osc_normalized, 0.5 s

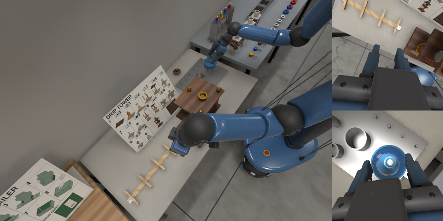R 562 -271 106, 48 13 -87, 25 -97 0, 67. L 685 424 363, 33 -9 -94, -26 -97 0, 33. Base. Camera 611 629 988, 18 -47 -86, -98 -15 -12

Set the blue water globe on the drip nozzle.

[-0.001, 0.003, 0.001, 0.000, 0.000, 0.000, 0.06, 0.000, 0.000, 0.000, 0.000, 0.000, 0.000, 0.30, 0.000, 0.000, 0.000]
